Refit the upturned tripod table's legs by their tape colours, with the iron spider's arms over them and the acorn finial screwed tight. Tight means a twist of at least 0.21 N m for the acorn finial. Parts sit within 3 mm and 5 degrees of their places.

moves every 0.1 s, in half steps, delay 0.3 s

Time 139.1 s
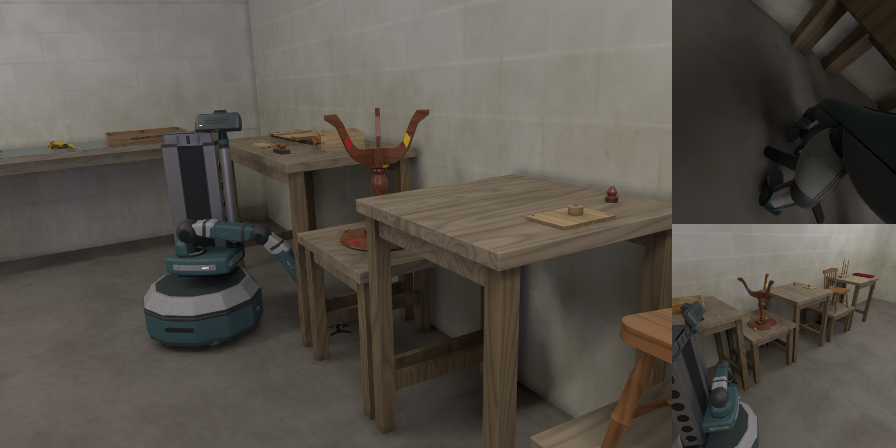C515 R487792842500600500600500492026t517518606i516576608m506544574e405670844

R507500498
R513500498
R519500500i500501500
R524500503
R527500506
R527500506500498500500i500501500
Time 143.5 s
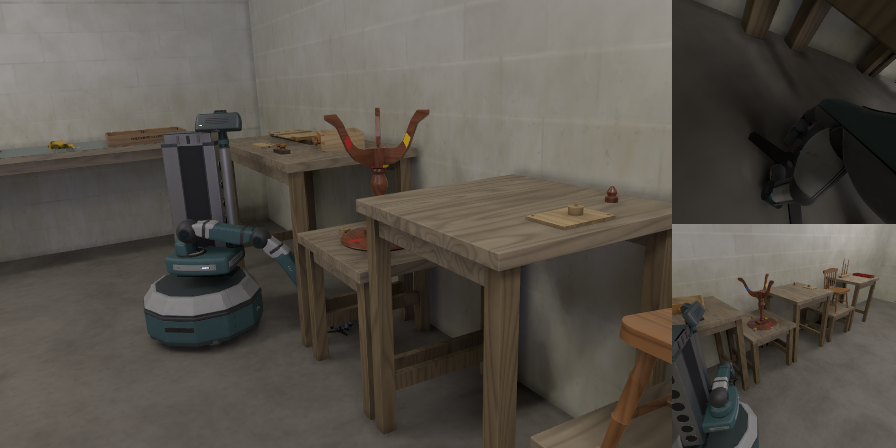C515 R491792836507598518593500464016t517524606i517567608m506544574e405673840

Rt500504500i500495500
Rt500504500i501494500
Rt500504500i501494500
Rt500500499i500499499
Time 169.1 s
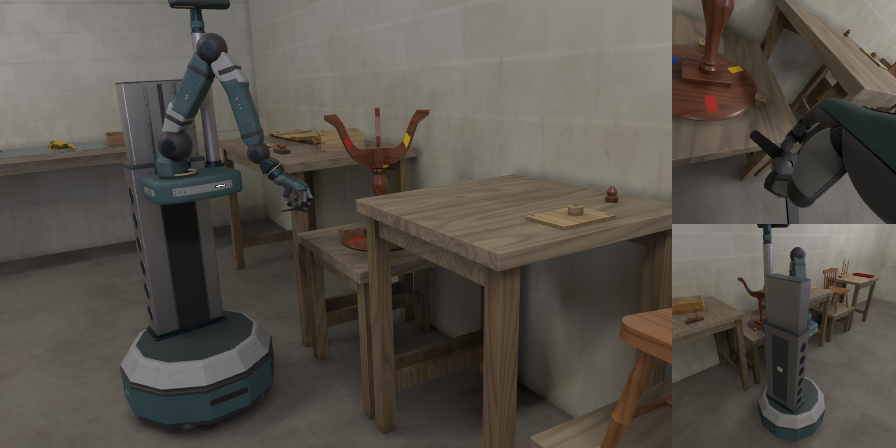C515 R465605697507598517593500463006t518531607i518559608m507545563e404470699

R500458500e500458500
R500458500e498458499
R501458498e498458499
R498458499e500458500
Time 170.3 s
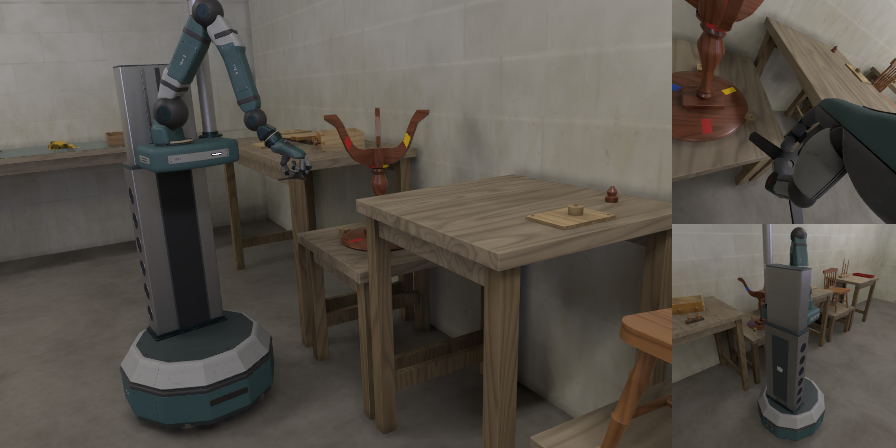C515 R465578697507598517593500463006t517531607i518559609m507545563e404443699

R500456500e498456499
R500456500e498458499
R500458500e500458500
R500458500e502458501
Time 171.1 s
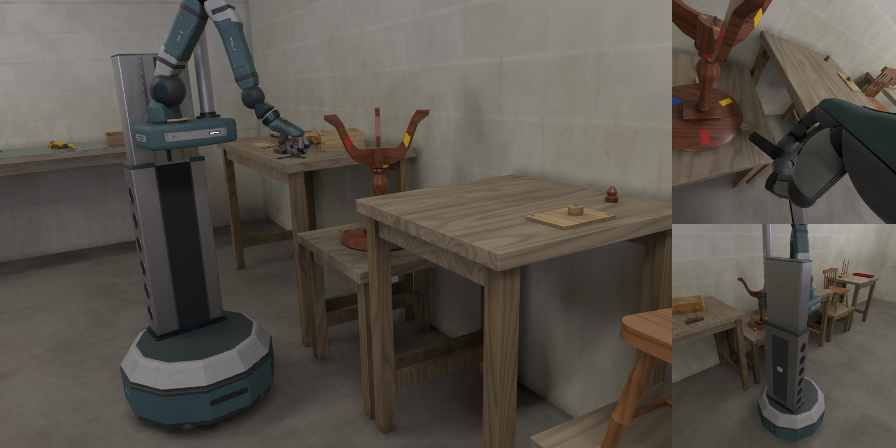C515 R465560697507598517593500463006t517531607i518559609m507545563e404425699

R500458500e500458500
R500460500e502460501
R500464500e507462498
R498474499e513470498
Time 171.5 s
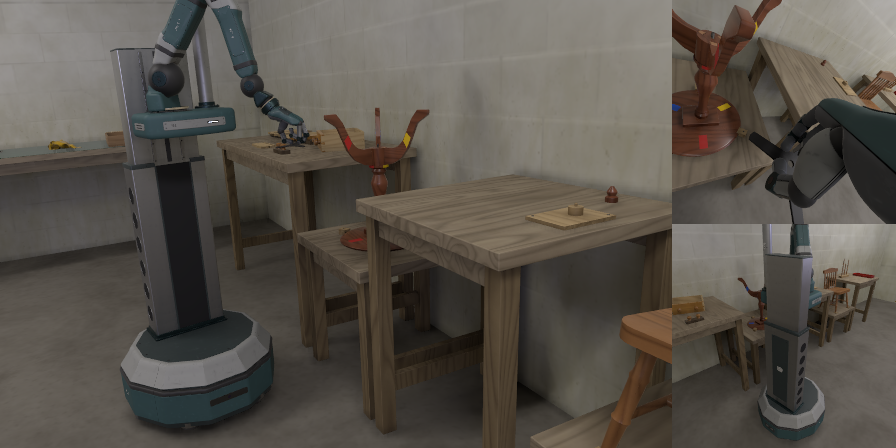C515 R465551696507598517593500463006t517531607i518559609m507545563e404416699

R498482499e509480499
R500490500
hold
hold
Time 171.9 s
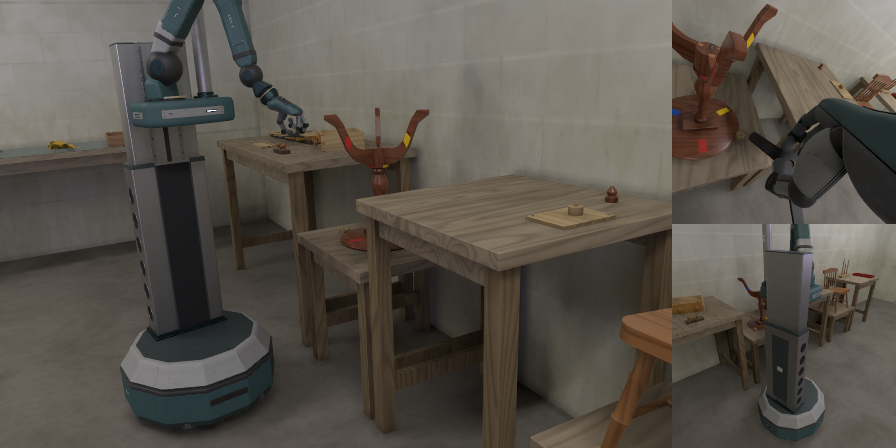C515 R465545696507598517593500463006t517531607i518559609m507545563e406409699

hold
hold
R508486502
R515470505500498500500
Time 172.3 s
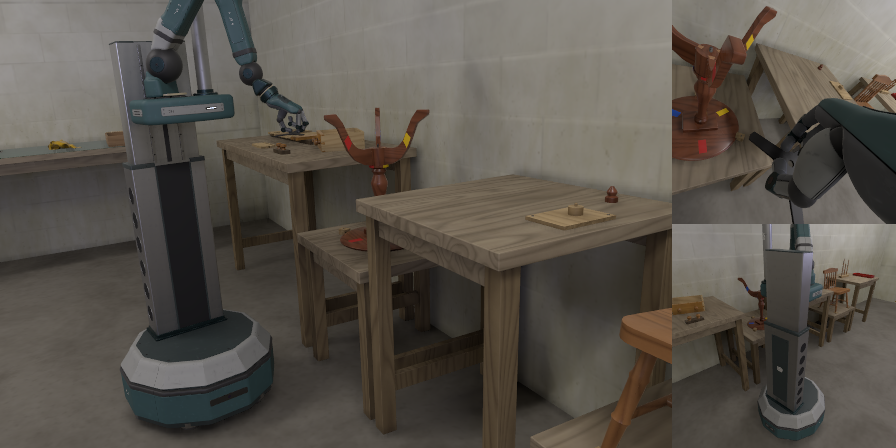C515 R465544697507598517593500463006t517531607i518559609m507545563e406409699

R525454508500496500500
R532446512500496500500
R539444515500494500500
R545450516500494500500
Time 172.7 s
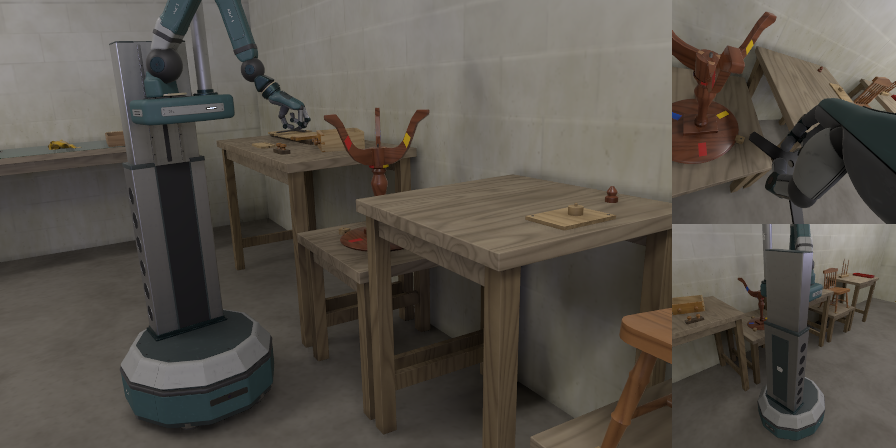C515 R468539697506598517593500464006t517531607i518559609m507545563e402407700

R552458521500494500500
R557468524500492500500
R561478527500492500500
R562484530500492500500
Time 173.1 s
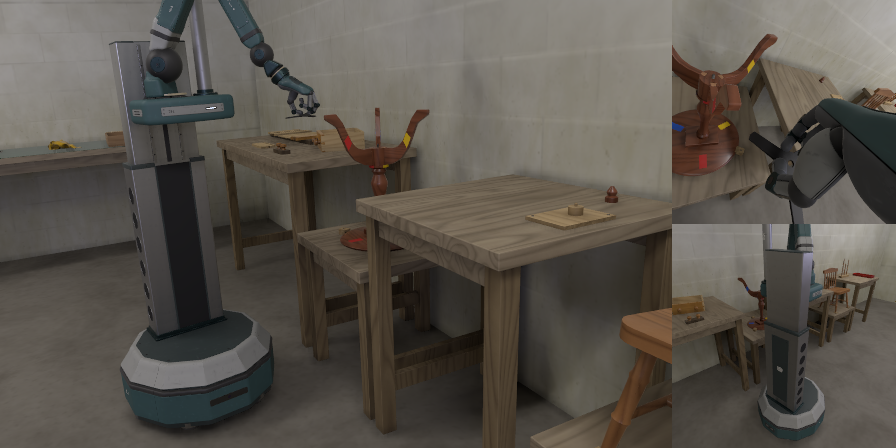C515 R478528701506598517595500468006t517531607i518559609m507545563e397404702

R562492530501492498500
R561496532501492498500
R561498534500492500500
R560498536500492500500
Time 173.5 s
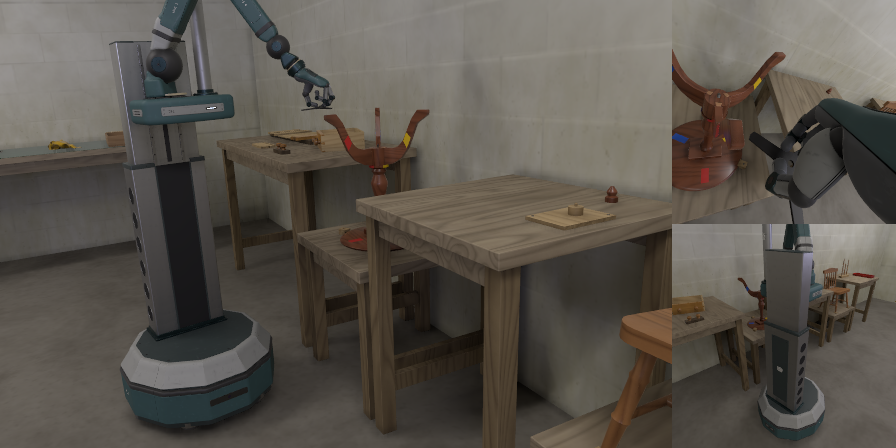C515 R491525707504598517597500474006t517531607i518559609m507545563e402407704

R559498538501492498500
R557500539501492498500
R556500541501492498500
R556500541500494500500
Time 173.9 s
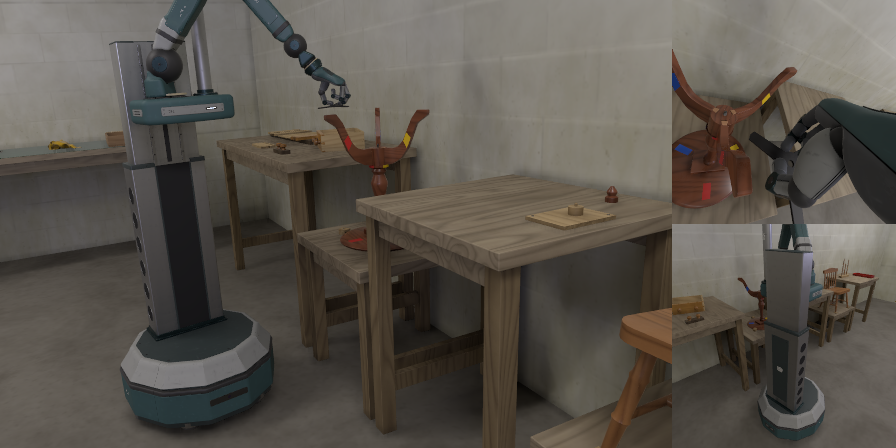C515 R504525714503598517598500480006t517531607i518559609m507545563e410412706

R556500541500494500500
R556504543501492498500
R551510543501492498500
R549518545500494500500
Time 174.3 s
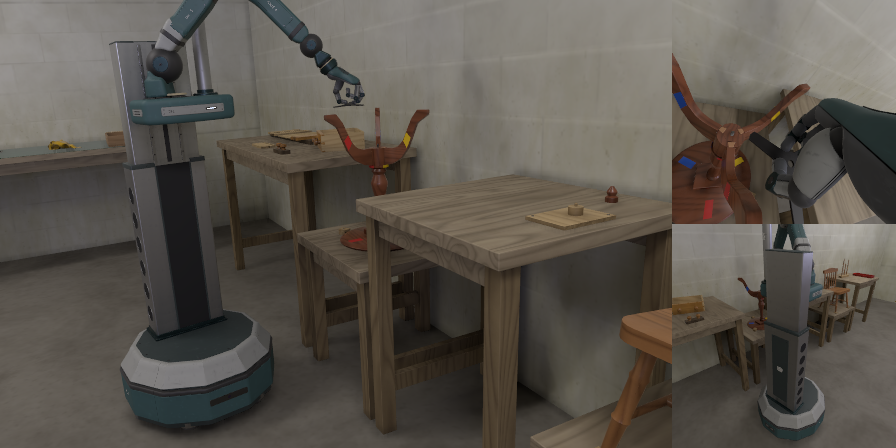C515 R516525723502598517599501485006t517531607i518559609m507545563e418417709

R548526542500494500500
R544534539501494498500
R537544535501494498500
R530552530
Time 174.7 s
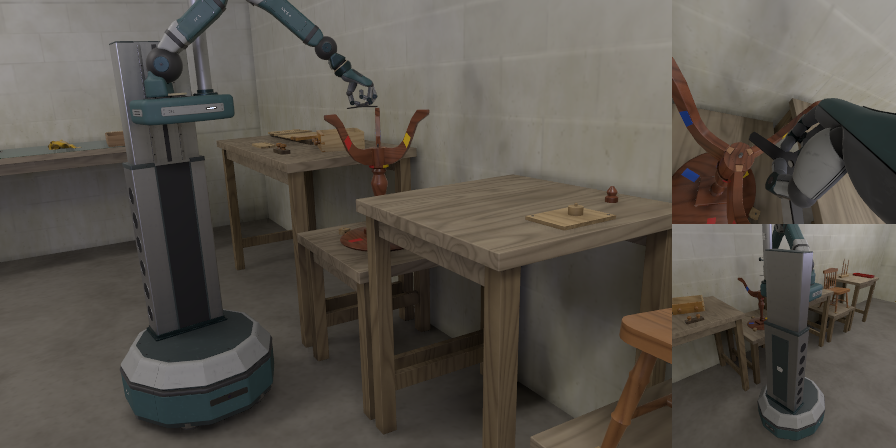C515 R527529732501598517600501490006t517531607i518559609m507545563e426426713

R525556527501496498500
R522560524
R519562521500498500500
R516562516500498500500
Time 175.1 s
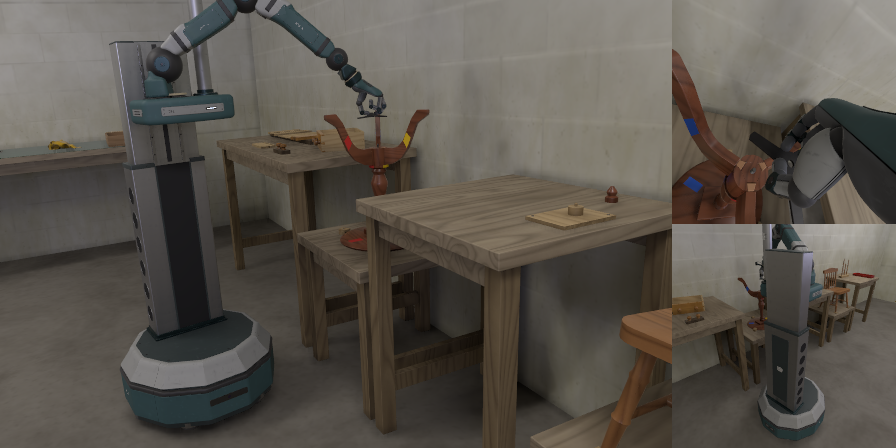C515 R534539739501598517600500494006t517531607i518559609m507545563e434436716

R510556509
R503548505
R499538502
R498528499
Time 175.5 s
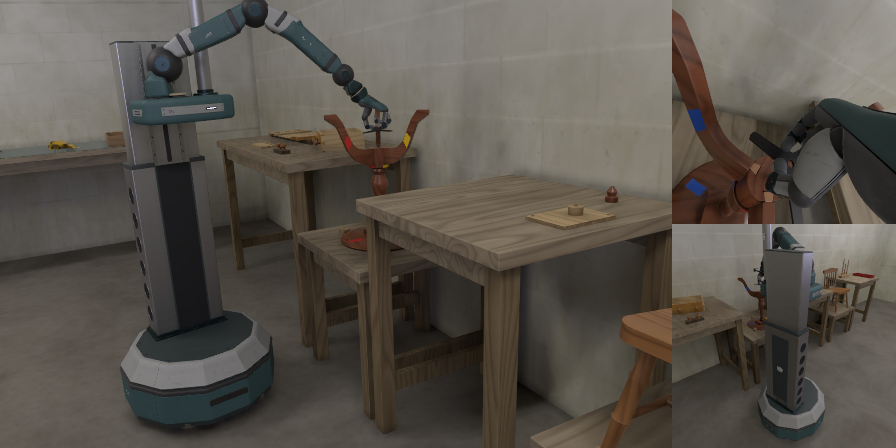C515 R537553742500598517600501495006t517531607i518559609m507545563e439447719

hold
hold
R500500500
R500500500
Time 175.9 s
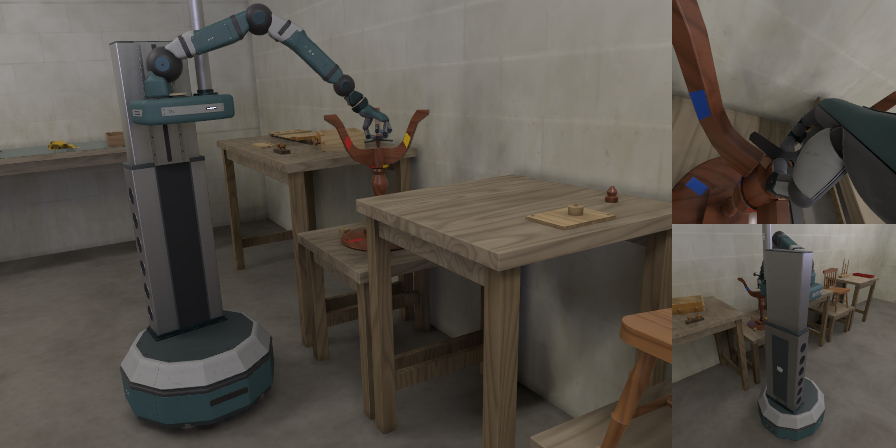C515 R537559743500598517600500495006t517531607i518559609m507545563e441451719

hold
hold
hold
R499502497
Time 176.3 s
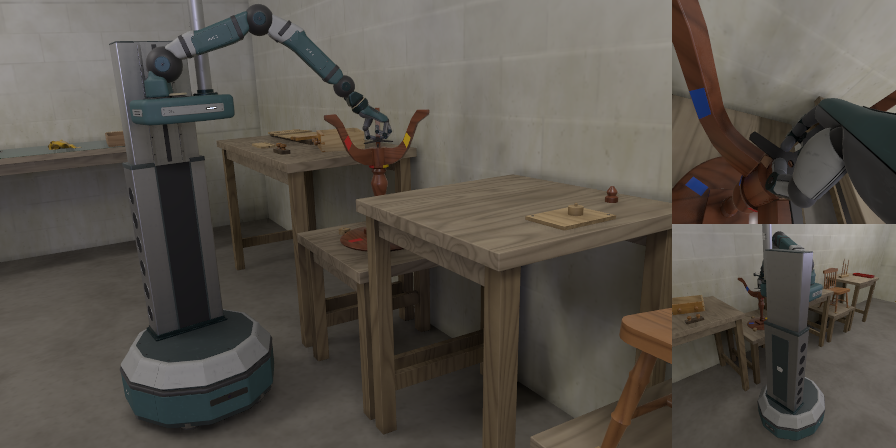C515 R537559743500598517600500495006t517531607i518559609m507545563e441451719

R499506497503502499500
R499508497503504499500
R499506497503504499500
R499504497
hold
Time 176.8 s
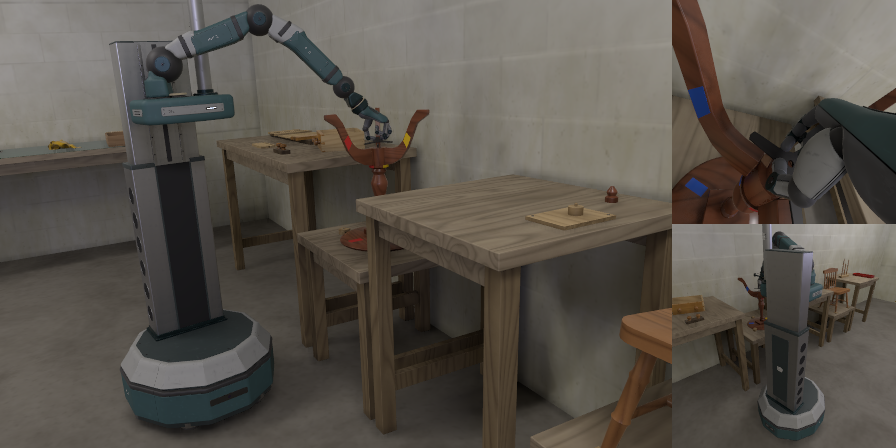C515 R537560742501598518600500494006t517531607i518559609m507545563e441452719

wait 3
R500500500
R500502500
R500504500
R500506500
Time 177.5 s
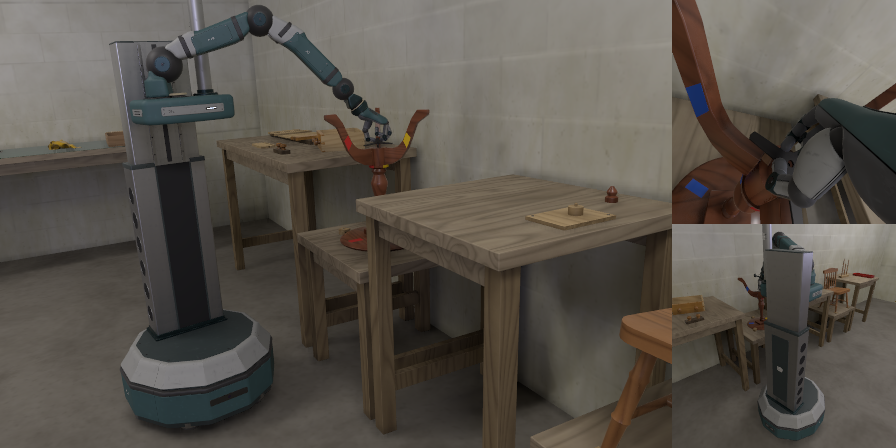C515 R537561742502598519600500493006t517531607i518559609m507545563e441452719

R498508499
R498506499
R498504499
hold
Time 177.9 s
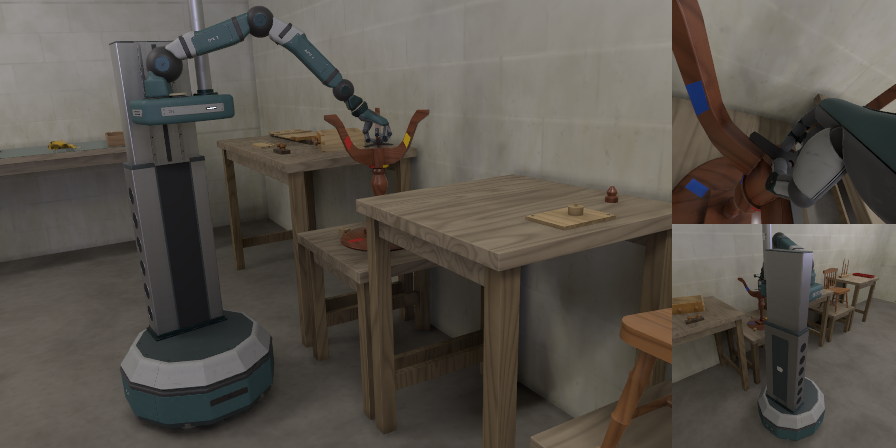C515 R537562742502598519600500493006t517531607i518559609m507545563e442453719

hold
hold
R500502500
R501504498
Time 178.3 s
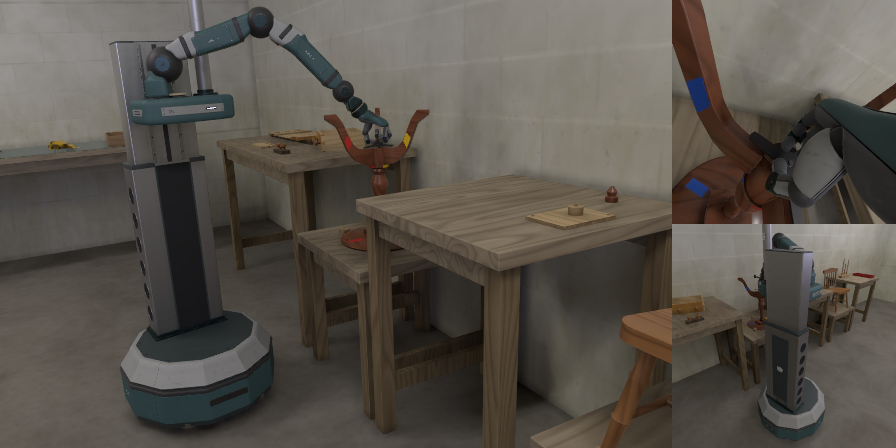C515 R537563742502598519600500493006t517531607i518559609m507545563e442453719

R501506498
R501506498
hold
R500502500
R500502500
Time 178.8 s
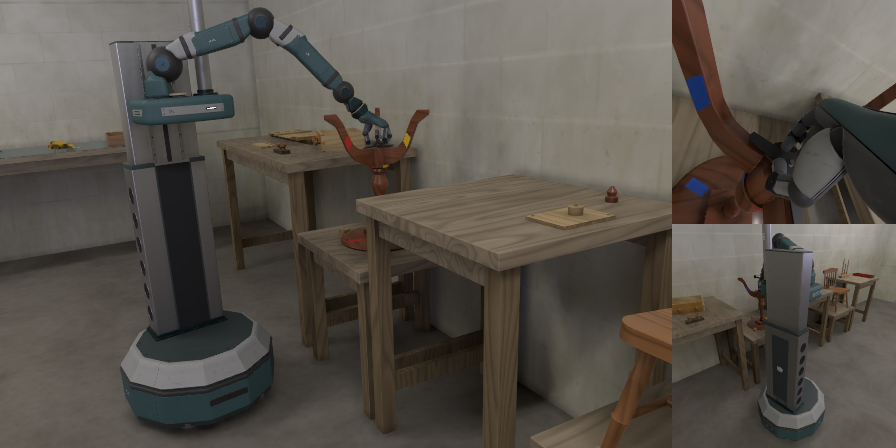C515 R537564742502598519600500493006t517531607i518559609m507545563e442455719

hold
hold
hold
Rt500503498i501494497
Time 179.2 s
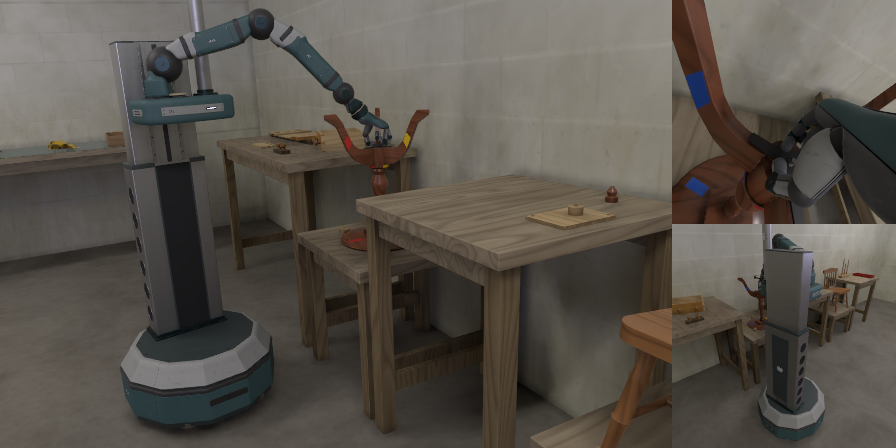C515 R537565742502598519600500493006t517531607i518559609m507545563e442455719

Rt500501499i501497499
Rt500499500i500501500
Rt500497500i500503500
Rt499495500i499505500
R498500499t499492501i498511500m500499504
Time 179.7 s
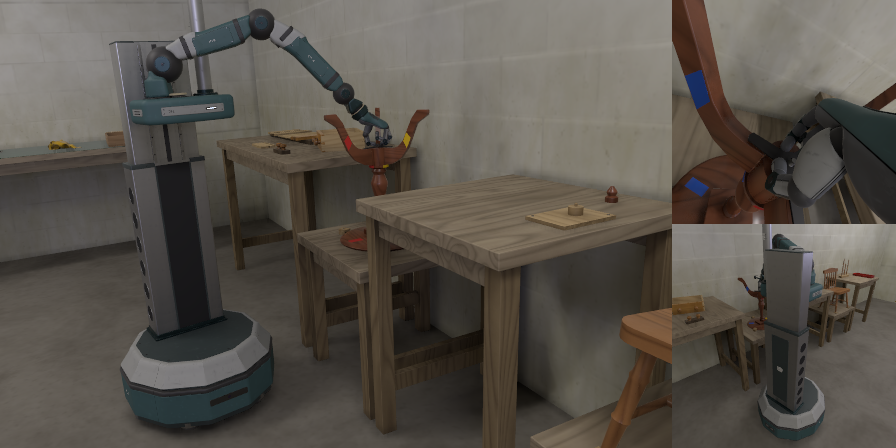C515 R537565742502598519600500493006t518531607i518559609m507545563e442455719

Rt500495500i499508499m500498507
Rt500498499m500499508
Rm500500506
Rm500501504
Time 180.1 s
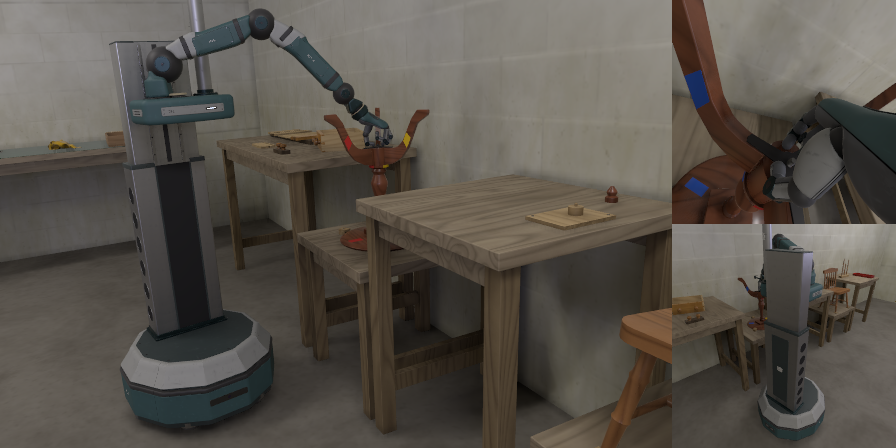C515 R537565742502598519600500493016t517524608i517568609m507544565e442455719

Rm500500503
hold
hold
R500474500
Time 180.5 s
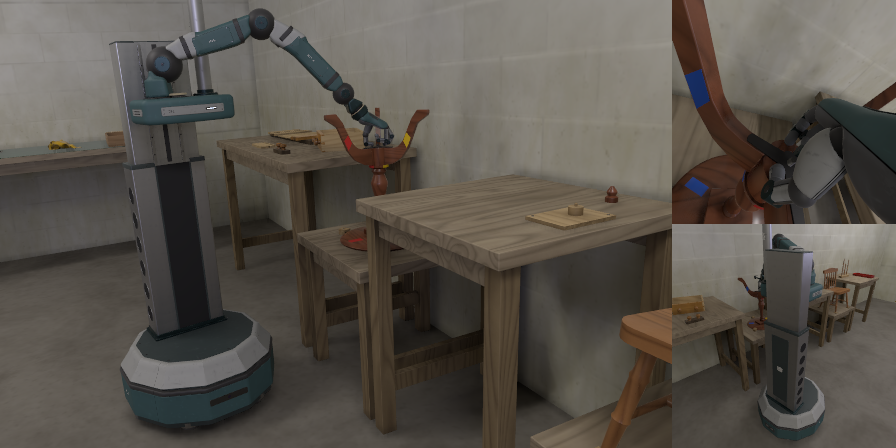C515 R537565742502598519600500493018t517524606i517570608m507544573e442455719

R499446496
R495426477500502500500
R489424455499506502500
R482442425497508501500
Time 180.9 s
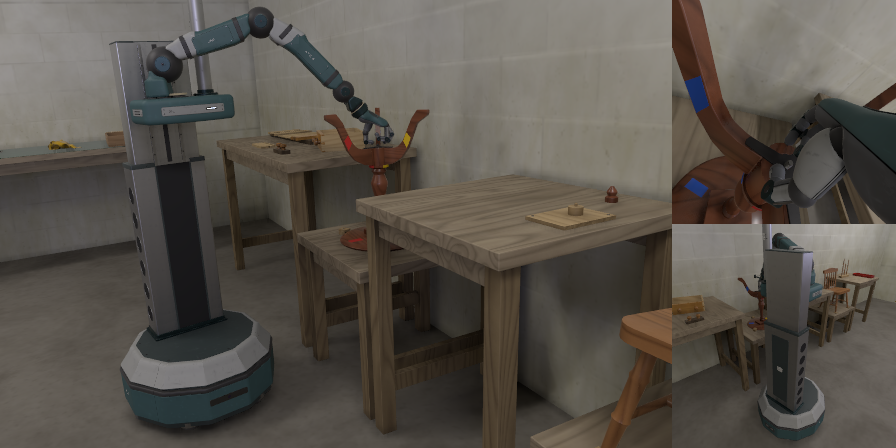C515 R537559742502598519600499493018t517524606i517570608m507543574e441451719

R476466402496510501500
R471482392496512501500
R465486391496512501500
R460486393496512501500
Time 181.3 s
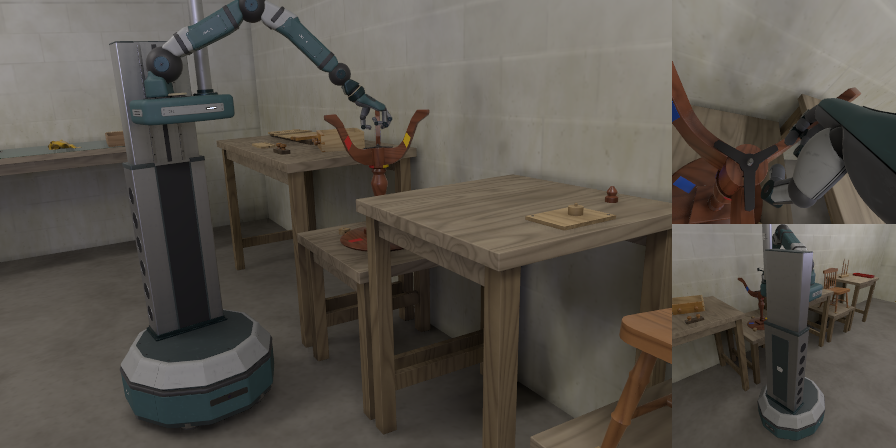C515 R534547727503598517599499487018t517524606i517570608m507543574e436439712

R456484394496512501500
R453484395496514501500
R449486396495514503500
R444486398495512503500
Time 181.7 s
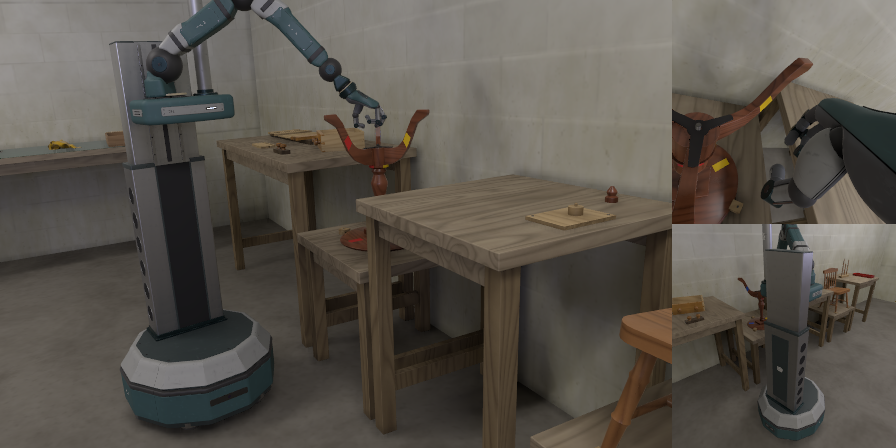C515 R526544705504599514598499478018t517524606i517570608m507543574e431431702

R441484402495512503500
R436484402495514503500
R431484405495514503500
R428484408495514503500
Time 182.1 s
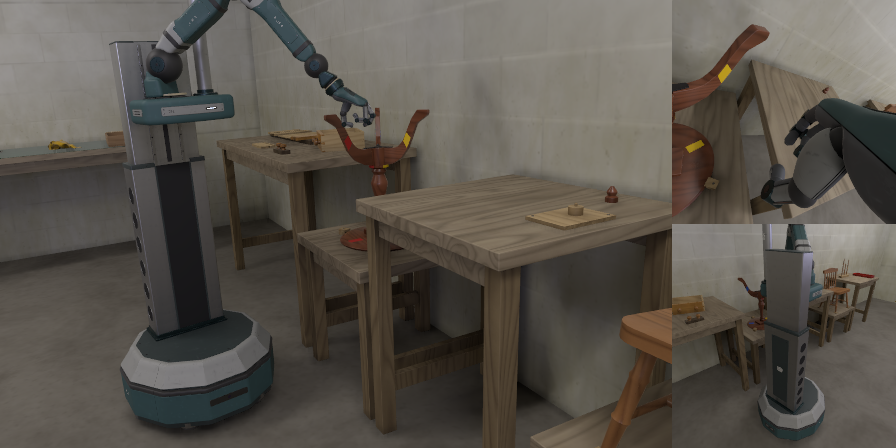C515 R514541684505599510595499469018t517524606i517570608m507543574e424424694

R427482412495514503500
R421482417495514503500
R416484419495514503500
R413484422496514505500
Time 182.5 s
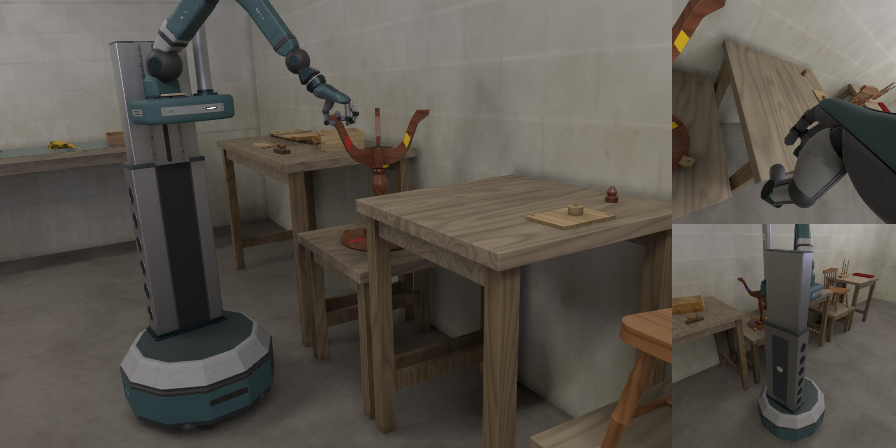C515 R499537665504600507591499459018t517524606i517570608m507543574e416418687

R410484426496514505500
R406482431497516503500
R405482436495516503500
R414484448496512505500
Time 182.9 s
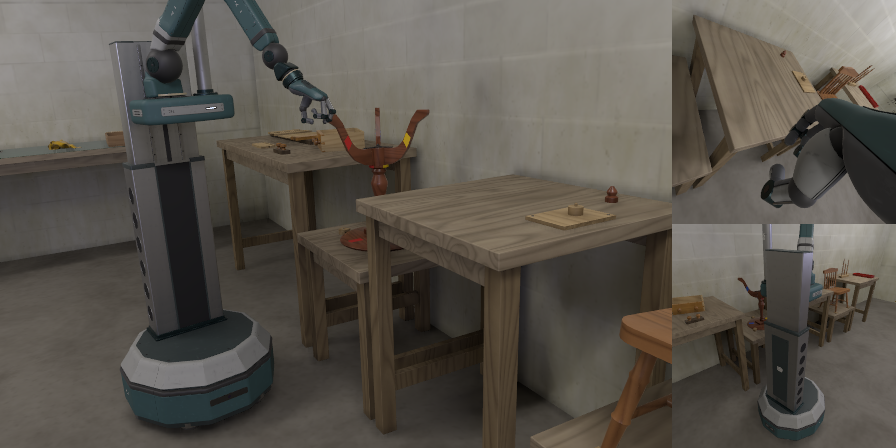C515 R482534649503600503586499450018t517524606i517570608m507543574e405412683

R425486458496510505500
R441490467497508503500
R457492478497506501500
R476496488499504502500
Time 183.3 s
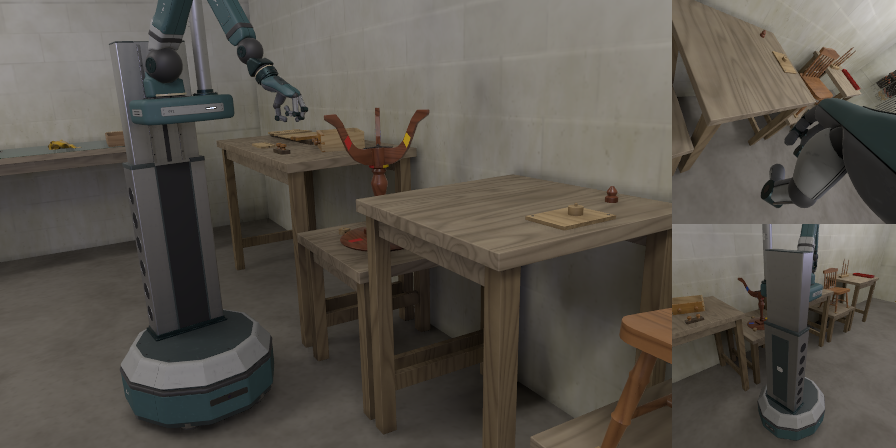C515 R464530639501600501581500441018t517524606i517570608m507543574e395407682

R492498493
hold
hold
hold
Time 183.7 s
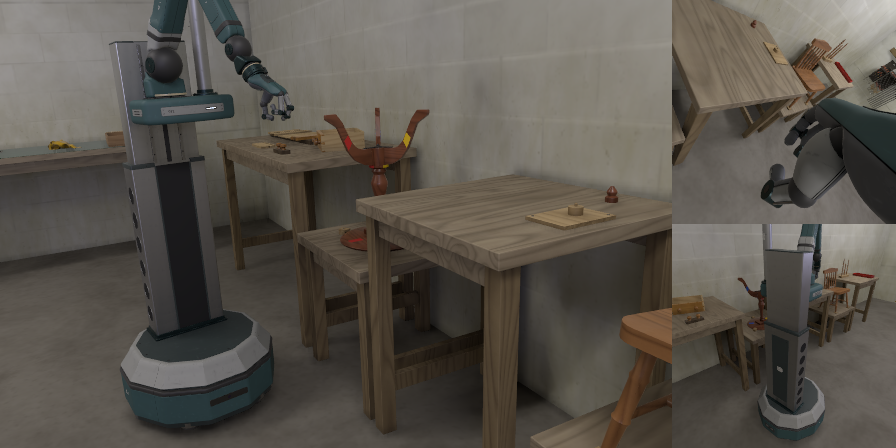C515 R458529636500600500579500439018t517524606i517570608m507543574e392406682

hold
Rt500500501i500501502m499500501
Rt501495509i500508511m499501512
Rt502482516i501522517m498511532
Rt499472515i505530513m499540546
Rt500472507i506521505m501559536
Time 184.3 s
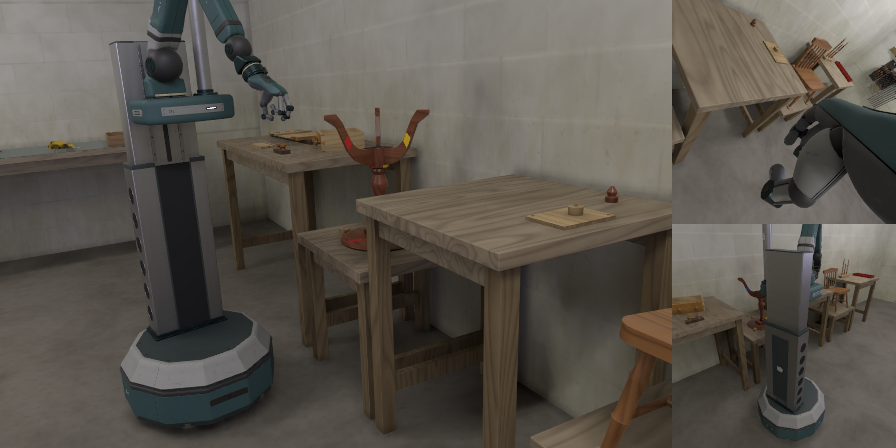C515 R458529635500600500579500439020t517522609i517573612m506543578e392406682

Rt498482501i505508500m502544517
Rt498492499i503505499m502525502
Rt498497499m501511499
Ri501503499
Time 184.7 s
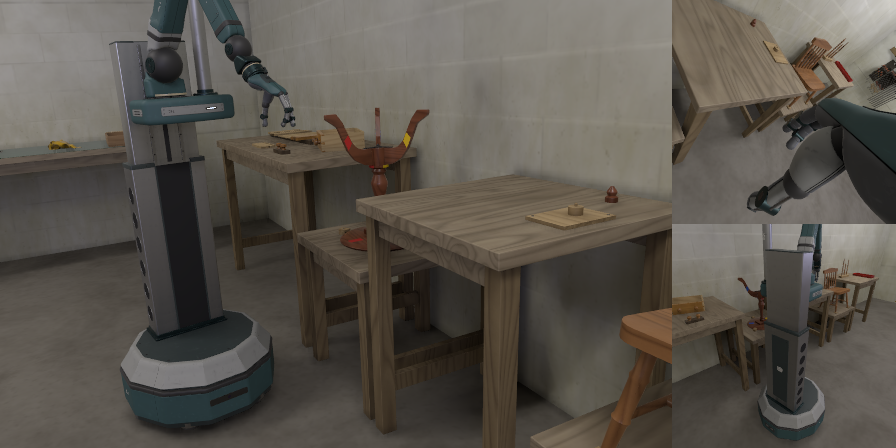C515 R458529635500600500579500439093t517491624i522602625m506596626e392406682

Rm500503500
B502500497
B506500489
B513500477
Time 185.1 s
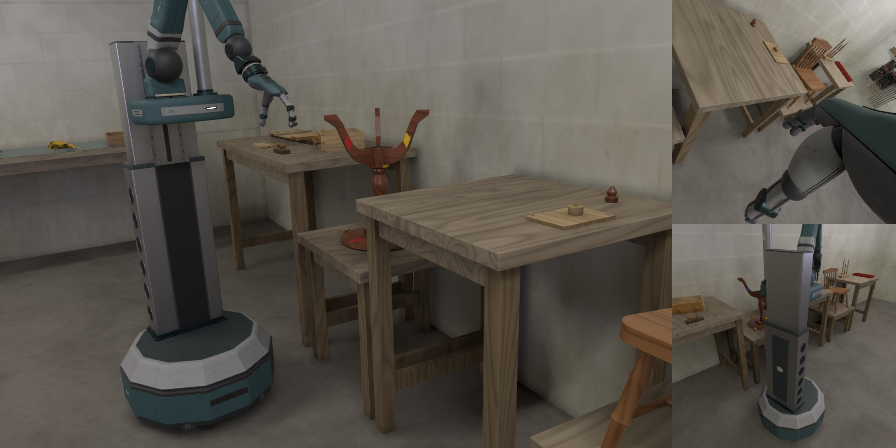C515 R458529635500600500579500439096t515488623i524606624m507606625e392406682

B520499466
R499502496 B526499455
B530499447
B535498439
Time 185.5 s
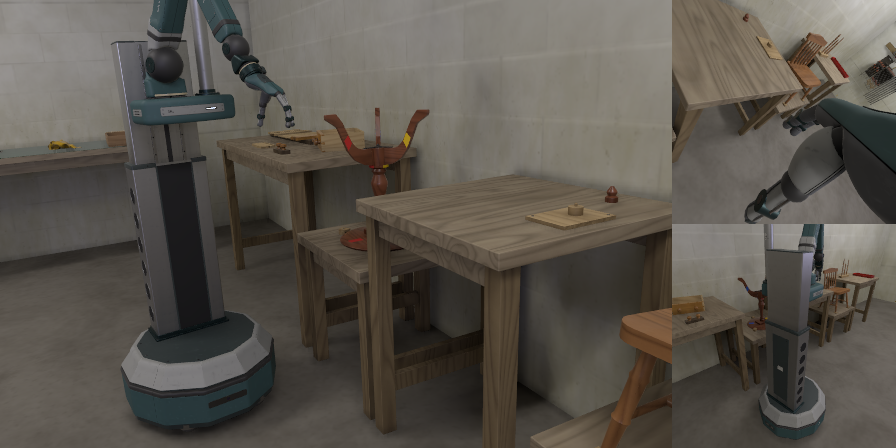C515 R455529625500600500575500434096t515488623i524606624m507607625e392406676

B539497431
B543497426
R499500497 B545497424
B546497421
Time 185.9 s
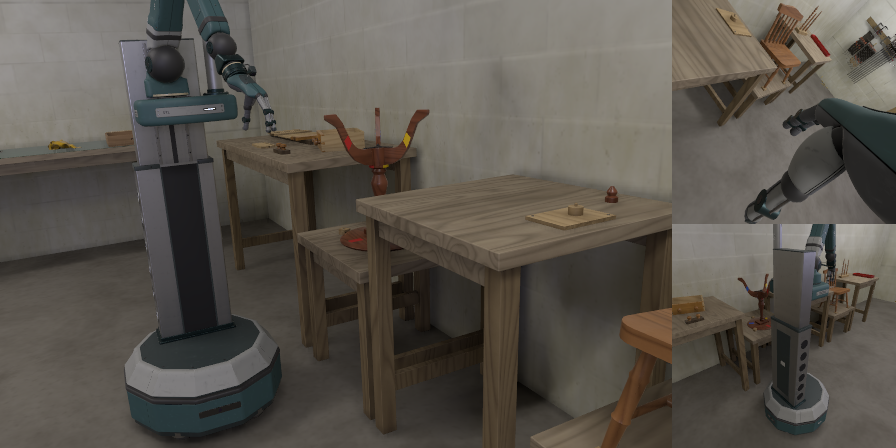C515 R444529596500600500562500422096t515488623i524606624m507607625e391406657

B546496419
B546496421
R498500499 B544497425
B541497430
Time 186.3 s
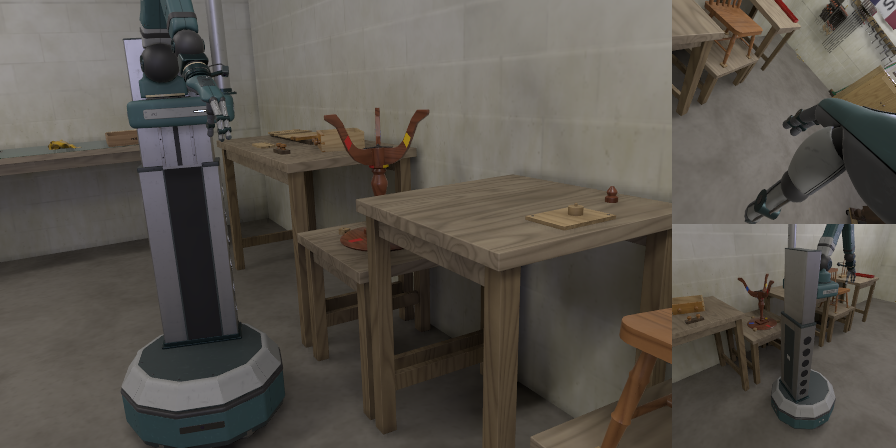C515 R422529561500600500542500409096t515488623i524606624m507607625e385406633

B538497434
B534498442
B529498452
R501498503 B523499461
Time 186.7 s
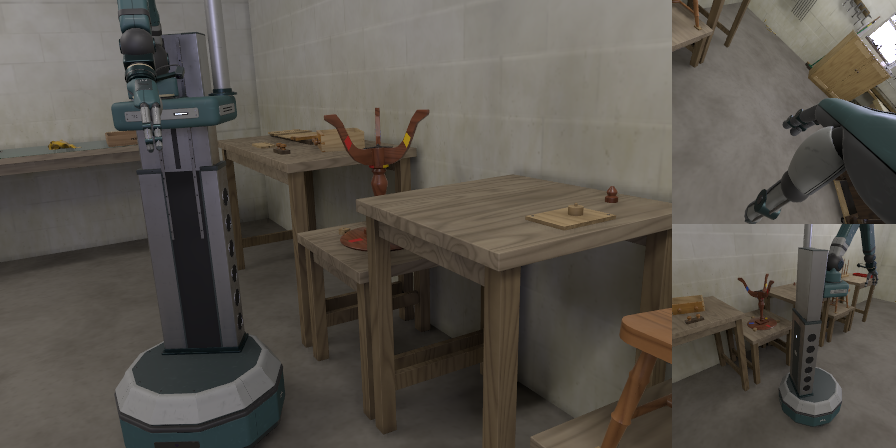C515 R395529534500600500522500402096t515488623i524606624m507607625e375406612

B517499471
B511499481
R501500503
B502499500
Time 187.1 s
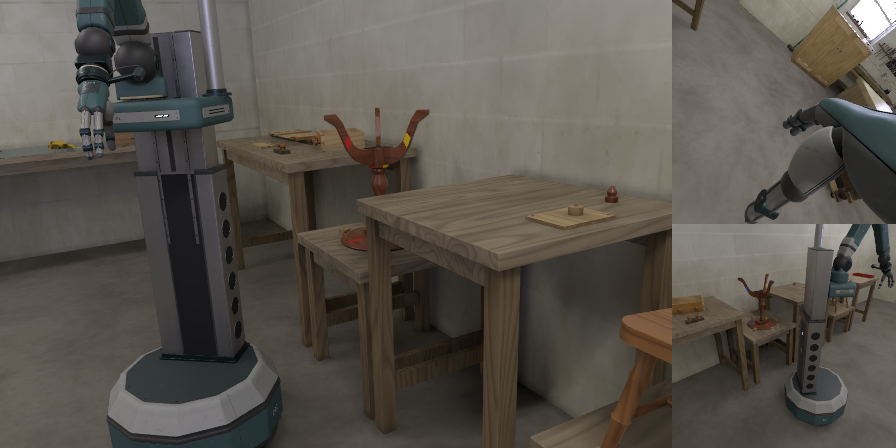C515 R378529521500600500510500400096t515488623i524606624m507607625e367406602

B503499506
B506499511
B508499517
B511500522
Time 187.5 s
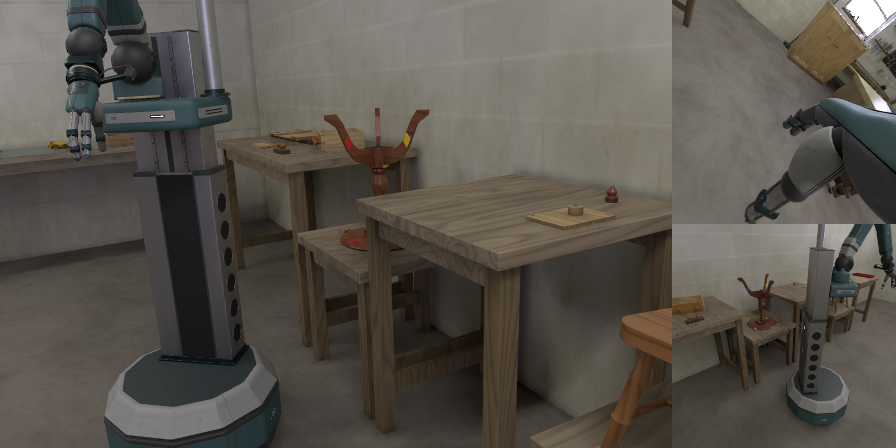C515 R377529520500600500509500400096t515488623i524606624m507607625e366406600

R502500501 B513500528
B516500533
B518500537
B521500542
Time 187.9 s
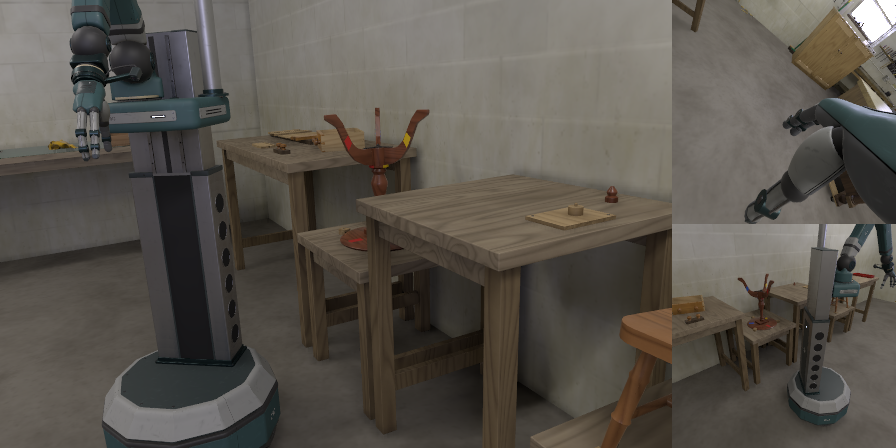C515 R384529516500600500515500401096t515488623i524606624m507607625e368406596

B523500548
B525501553
R502500501 B527501558
B529502562
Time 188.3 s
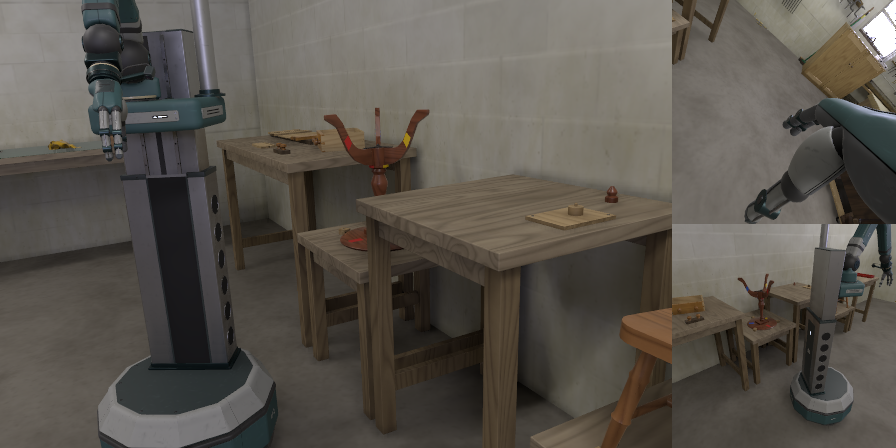C515 R397529511500600500525500403096t515488623i524606624m507607625e373406588

B531502566
B532502569
B534503571
B536503576
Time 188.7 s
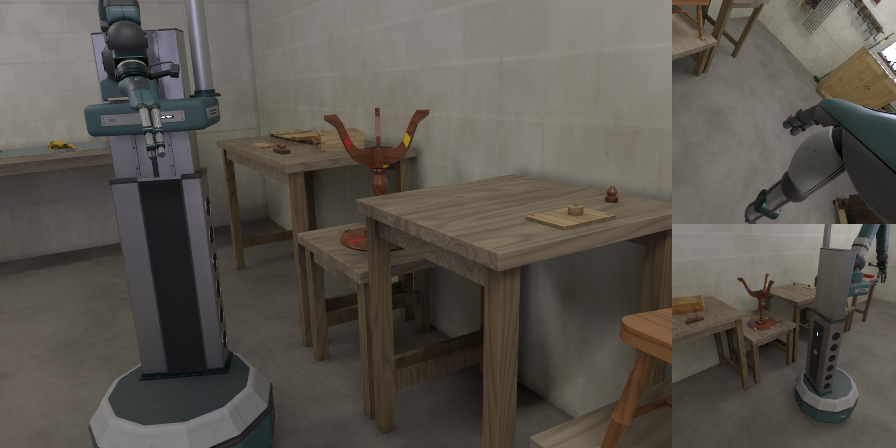C515 R418529506500600500541500409096t515488623i524606624m507607625e381406578

B538503577
R503500499 B539503578
B541504581
B542504584
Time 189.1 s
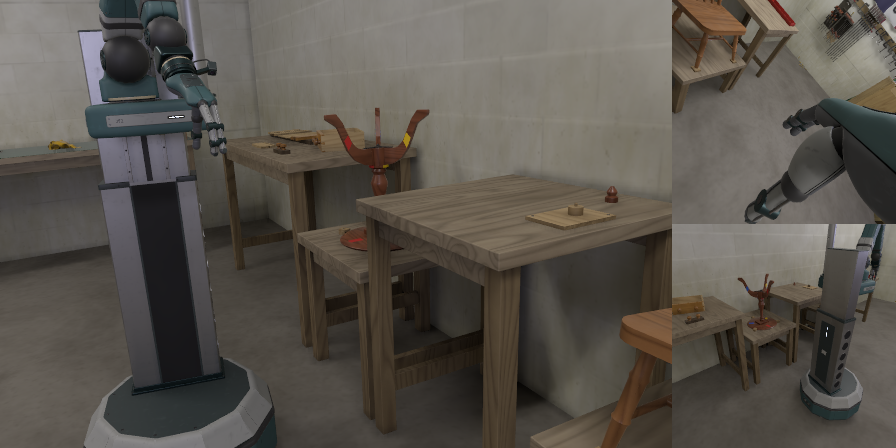C515 R445529505500600500559500419096t515488623i524606624m507607625e394406568

B542504584
B543504584
B544505585
B545505586
